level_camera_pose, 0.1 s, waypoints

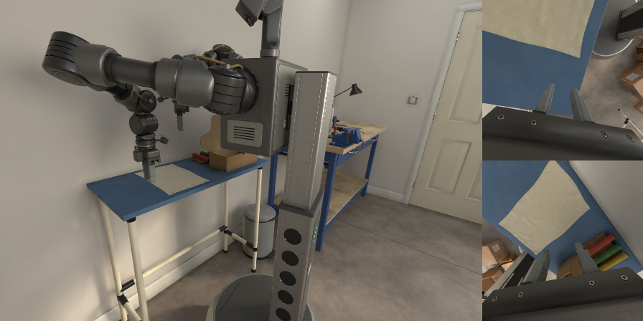R -293 202 1105, 0 100 0, -31 0 95, 49. L -340 346 804, 0 100 0, 73 0 -68, 32. Base. Camera 431, 1 31 95, 100 -3 0
R427551526500600500469500595049 L415587451500600500573500432032 B500500500

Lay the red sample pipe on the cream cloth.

R427561542500600499499501600049 L415586451 B500500499
